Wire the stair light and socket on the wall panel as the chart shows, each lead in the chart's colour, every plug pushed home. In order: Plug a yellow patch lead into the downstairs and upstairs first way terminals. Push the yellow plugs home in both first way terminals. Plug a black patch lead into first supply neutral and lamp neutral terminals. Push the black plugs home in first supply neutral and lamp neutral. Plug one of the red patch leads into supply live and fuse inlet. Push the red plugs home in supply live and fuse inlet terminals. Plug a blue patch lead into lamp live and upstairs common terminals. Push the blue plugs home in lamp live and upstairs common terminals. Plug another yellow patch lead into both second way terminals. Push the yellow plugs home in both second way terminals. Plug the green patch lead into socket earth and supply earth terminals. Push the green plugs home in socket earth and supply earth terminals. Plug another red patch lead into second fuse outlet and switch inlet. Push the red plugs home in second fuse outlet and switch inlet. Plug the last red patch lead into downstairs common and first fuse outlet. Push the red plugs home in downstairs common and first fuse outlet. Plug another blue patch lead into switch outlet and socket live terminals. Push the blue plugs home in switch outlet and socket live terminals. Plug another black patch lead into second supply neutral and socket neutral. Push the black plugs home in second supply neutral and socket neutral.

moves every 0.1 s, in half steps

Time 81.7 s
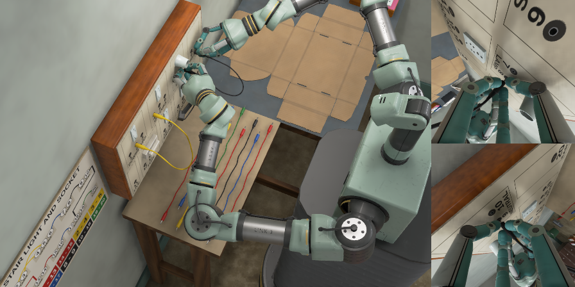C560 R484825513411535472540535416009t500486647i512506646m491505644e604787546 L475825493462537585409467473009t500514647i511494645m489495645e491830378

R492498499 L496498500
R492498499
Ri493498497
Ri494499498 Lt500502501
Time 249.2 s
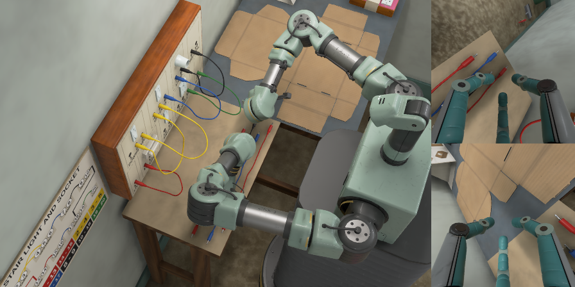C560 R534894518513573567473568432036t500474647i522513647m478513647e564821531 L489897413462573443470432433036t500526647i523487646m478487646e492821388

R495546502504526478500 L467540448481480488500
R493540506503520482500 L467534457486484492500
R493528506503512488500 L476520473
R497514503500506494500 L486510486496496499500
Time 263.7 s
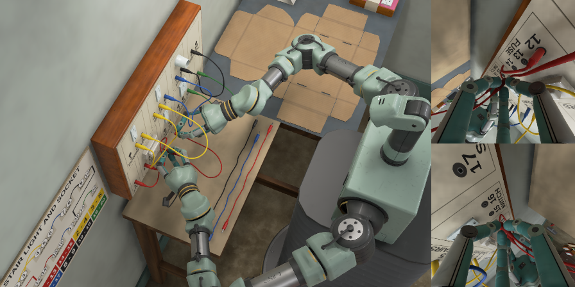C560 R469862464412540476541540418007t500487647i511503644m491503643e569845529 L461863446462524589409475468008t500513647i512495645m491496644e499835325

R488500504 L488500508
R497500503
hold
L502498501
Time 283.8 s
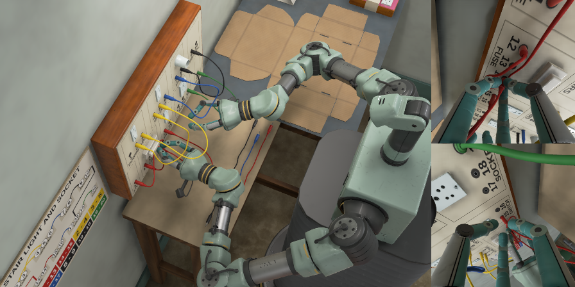C560 R479860472405530493521548415020t500482646i516509647m485509647e578856530 L457864450417512554449444434004t500509647i510494647m491495647e499857348

L515498495
L518498492e500496496
L523498490
L523496490
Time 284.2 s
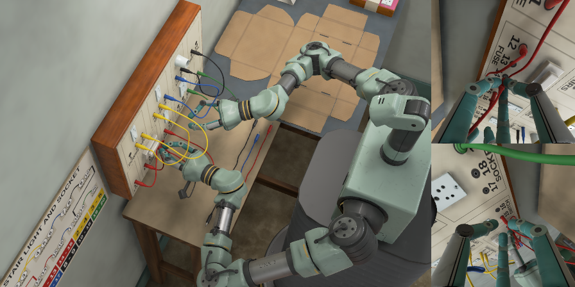C560 R480860472405530493521548415020t500482646i516509647m485509647e578856530 L459864449417512555448445435004t500509647i510494647m492495647e500857347

L520498493
L514496492
L513496494
L513496494
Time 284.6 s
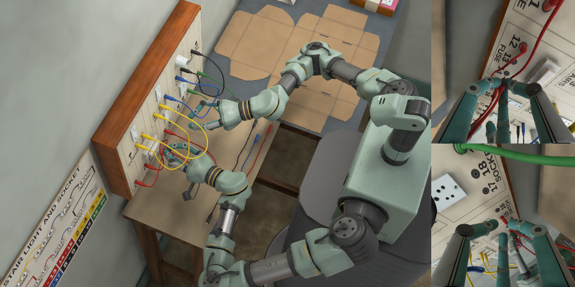C560 R479860472405530493521548415020t500482646i516509647m485509647e578856530 L462864448417512555448444435004t500509647i510494647m492495647e500858346

L510496495
hold
R503496499
hold
hold
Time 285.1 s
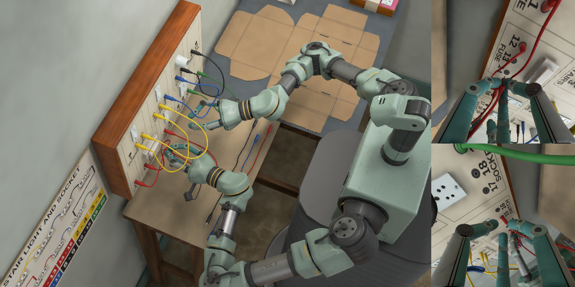C560 R480860472405530493521548415020t500482646i516509647m485509647e578856530 L463864447417512555449444435004t500509647i510494647m492495647e501859346

L512496496
L523494490
L541492482
L554488476
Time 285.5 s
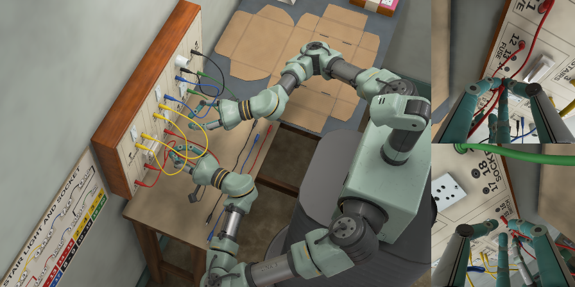C560 R479860472405530493521548415020t500482646i516509647m485509647e578856530 L467863445417513555448444435004t500509647i510494647m492495647e502860345

L565488472
L568488469e513520488
L570488469
L567488471
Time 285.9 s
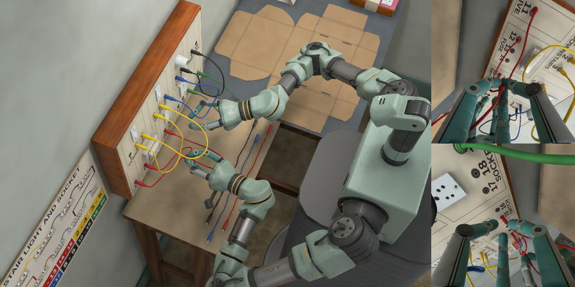C560 R480860472405530493521548415020t500482646i516509647m485509647e578856530 L479861440417513555448444435004t500509647i510494647m492495647e504864343

L560488474
L549490479
L533492487
L517496494
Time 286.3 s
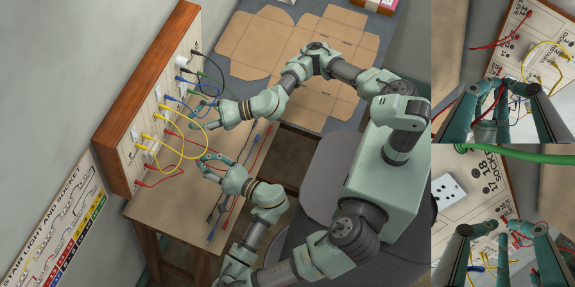C560 R480860472405530493521548415020t500482646i516509647m485509647e578856530 L487860436417513555448444435004t500509647i510494647m492495647e508869342

L507496498
hold
hold
hold
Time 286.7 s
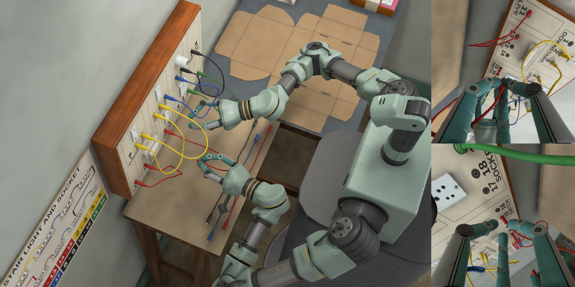C560 R479860472405530493521548415020t500482646i516509647m485509647e578856530 L488860436417512555449444435004t500509647i510494647m492495647e508870343

hold
hold
hold
hold
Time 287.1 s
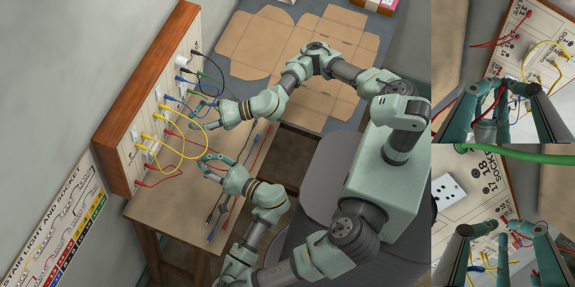C560 R479860472405530493521548415020t500482646i516509647m485509647e578856530 L488860436417512555449444435004t500509647i510494647m492495647e508870343

hold
hold
hold
L492498503
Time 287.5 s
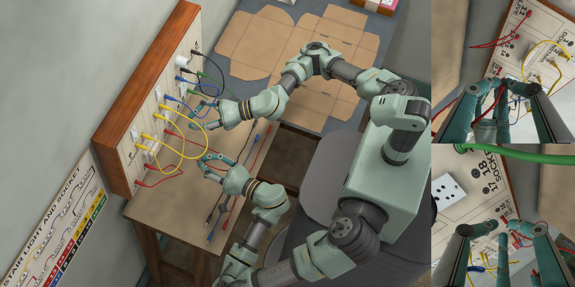C560 R479860472405530493521548415020t500482646i516509647m485509647e578856530 L488860436417512555449444435004t500509647i510494647m492495647e508870343

L479500511
L458500520
L444502527e474464505
L436504533e471460508
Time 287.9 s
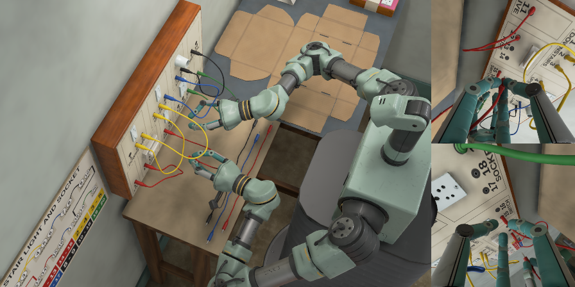C560 R479860472405530493521548415020t500482646i516509647m485509647e578856530 L479861440417512555449444435004t500509647i510494647m492495647e506866343

L433504534
L437506529
L441506524
L450508519
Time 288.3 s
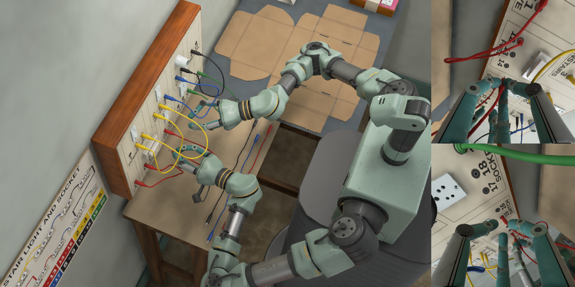C560 R479860472405530493521548415020t500482646i516509647m485509647e578856530 L467862446417512554449444435004t500509647i510494647m492495647e502861345

L457506515
L468504511
L477500508
L488498504
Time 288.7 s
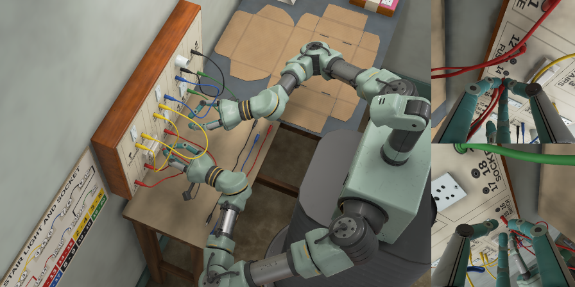C560 R479860472405530493521548415020t500482646i516509647m485509647e578856530 L461864448417512555449444435004t500509647i510494647m492495647e501859346

L497498503
hold
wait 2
L501498498
L496496499
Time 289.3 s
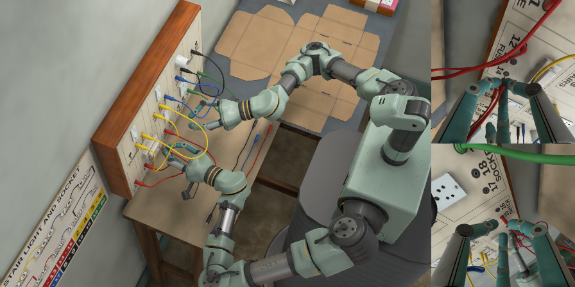C560 R480860472405530493521548415020t500482646i516509647m485509647e578856530 L461864448417512555449444435004t500509647i510494647m492495647e500859346

L494496500
L491496501
L492496503
L492496503
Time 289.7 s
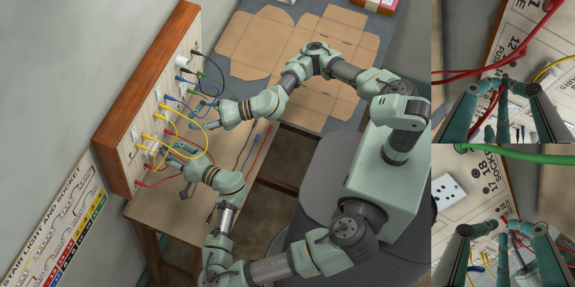C560 R479860472405530493521548415020t500482646i516509647m485509647e578856530 L459864448417512555449444435004t500509647i510494647m492495647e500858346

L495496502
hold
L500498500
hold
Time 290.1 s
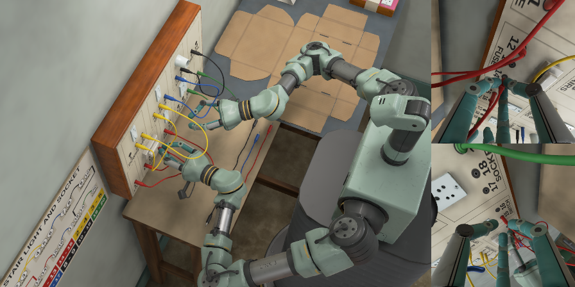C560 R480860472405530493521548415020t500482646i516509647m485509647e578856530 L458863449417512555449444435004t500509647i510494647m492495647e500858347

hold
hold
L497498501
L495498502
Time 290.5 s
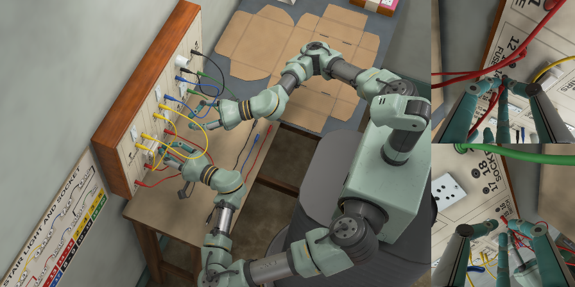C560 R480860472405530493521548415020t500482646i516509647m485509647e578856530 L458864449417512555449444435004t500509647i510494647m492495647e500858347

L490498505
L487498506
L484498507
L484498507
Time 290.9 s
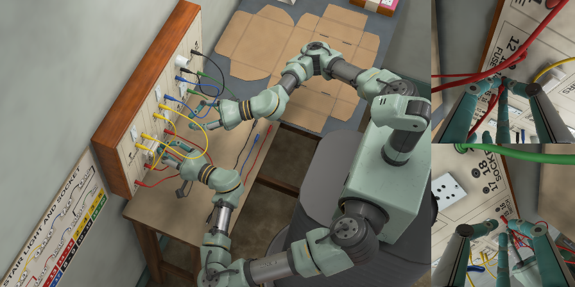C560 R480860472405530493521548415020t500482646i516509647m485509647e578856530 L456863450417512555448444435004t500508646i509493647m492495647e499857347

L483498506e491486505
L483498506
hold
hold
L491498501t500474483i469519473m531518473
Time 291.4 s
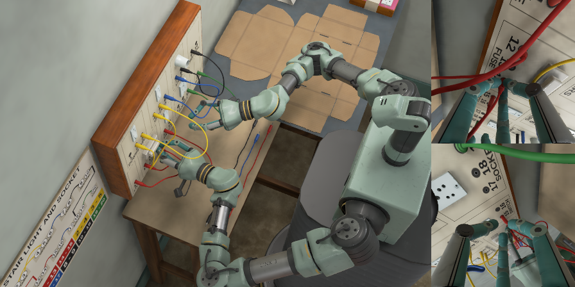C560 R480860472405530493521548415020t500482646i516509647m485509647e578856530 L455863450417512555448445435004t500508646i509493647m492495647e499856348

L494498500t500482488i476515481m523514481
L496498499t500497496i492506494m507504494
L498498499t500508500i505499499m495497499
L501498498t500509500i506498500m493496500
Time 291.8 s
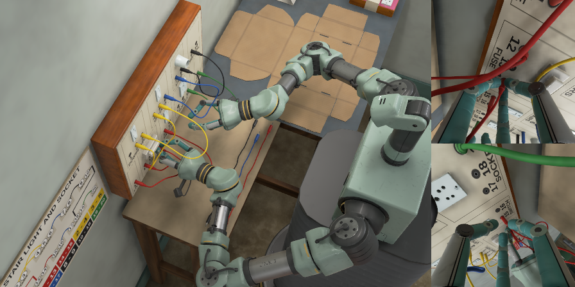C560 R479860472405530493521548415020t500482646i516509647m485509647e578856530 L455864450417513555448445435010t500513646i511493646m489494645e499856348

Lt500509501i507497501m493496501
L506496496t500504501i504498501
L509496495m499499501
L516496493t500499500i499500500
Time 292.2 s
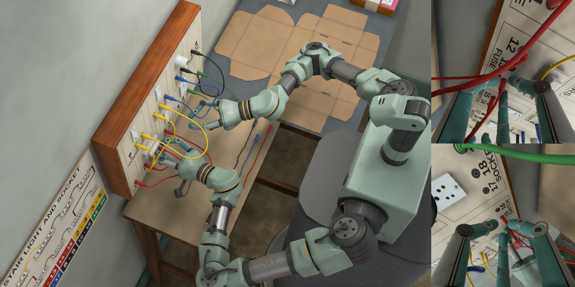C560 R479860472405530493521548415020t500482646i516509647m485509647e578856530 L456864450417512555449444435022t500519647i516491647m483490647e499856348

L520496493i499500500
L523496492
L521498491
L516498493
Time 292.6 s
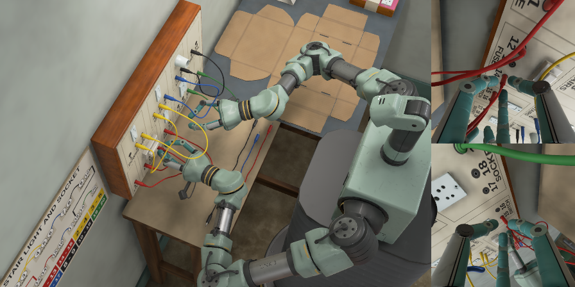C560 R479860472405530493521548415020t500482646i516509647m485509647e578856530 L459864448417512555448444435020t500518646i515491647m484491647e500857346

L510498495
hold
hold
hold
Rt500496500i504502499m496502500 L502496501499506497500t500504500i504498500m497498500
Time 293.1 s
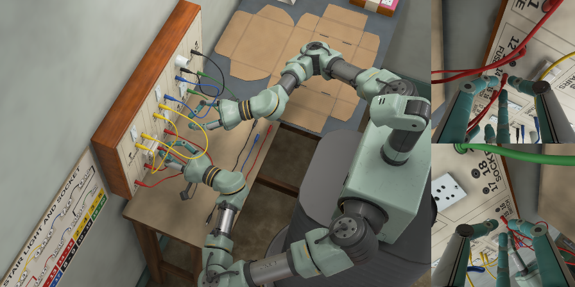C560 R479860472405530493521548415021t500482646i516509647m485509647e578856530 L460864448417512555448444435020t500518646i515491647m484491647e500858346

Rt500492500i507504499m493504500 L503496499498512495500t500508500i507496500m493496500
L501494498495518490500
Rt500496500i504502500 L501496496493524484500m496498500
L501494496490530481500
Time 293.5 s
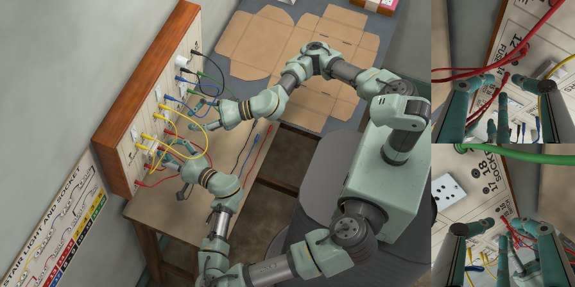C560 R479860472405530493521548415035t500474646i522513646m478513647e578856530 L460864448426520564437447443035t500526646i522487647m478487647e498852342

L501492492491532479500i501500500
L501490487492526482500
L501488481494520487500
L508484473
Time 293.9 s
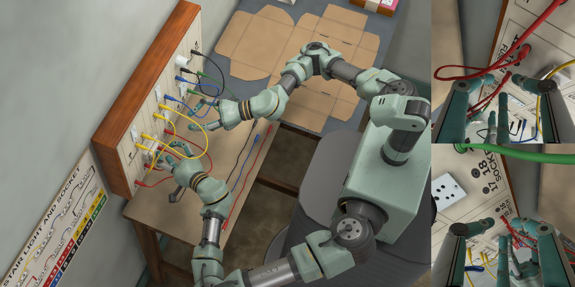C560 R479860472405530493521548415036t500474646i522513646m478513647e578856530 L460863446439530573424451456036t500526646i522487647m478487647e497841334

R504498501500502500500 L518478466499506497500
R509500504501504498500 L529476453498502495500
R514506508500508494500 L536474441495500491500
R525512514503516488500 L537478428491498486500
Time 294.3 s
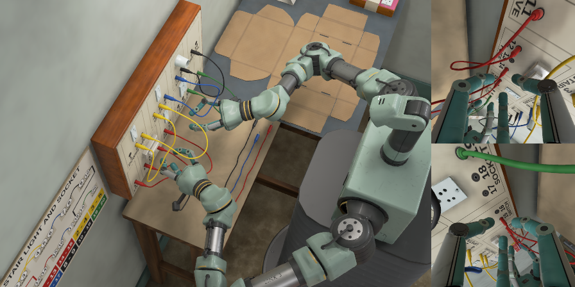C560 R481861473405532497519548414036t500474646i522513646m478513647e578856530 L465859437441534573422454458036t500526646i522487647m478487647e499836325

R535518520503522482500 L535486421488494480500
R544524519504528478500 L530492424484488476500
R550528520505530476500 L526498433478484474500e507442472
R554528517505532476500 L523502447473480475500
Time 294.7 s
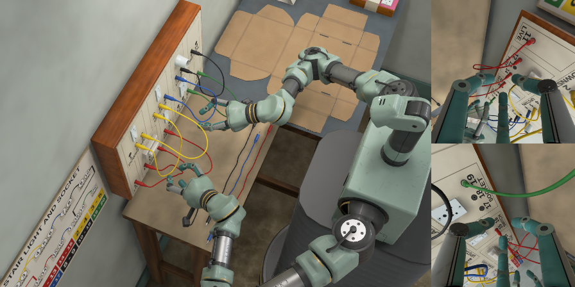C560 R489866477411544513511548413036t500474646i522513646m478513647e576859528 L470858423442550564419461457036t500526646i522487647m478487647e502827316

R556528516503532475500 L522506455471478476500
R558526512503532475500 L524510460470476478500
R559526508504532474500e477540450 L525512463469476479500
R555524507505530476500 L524512466471478480500
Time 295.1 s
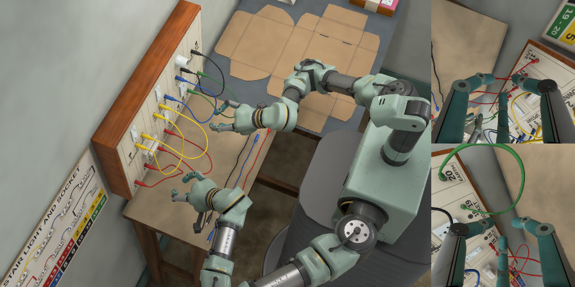C560 R499872480424557531501549413036t500474646i522513646m478513647e573865521 L474861415442568545420464451036t500526646i523487647m478487647e500819318

R554522506505530476500e481542443 L522514470472480483500
R540516492503520482500e466486478 L520514476476482484500
R532510491503516486500e443394529 L521512480479484488500
R531510504503518486500e436342554 L517512483480486490500
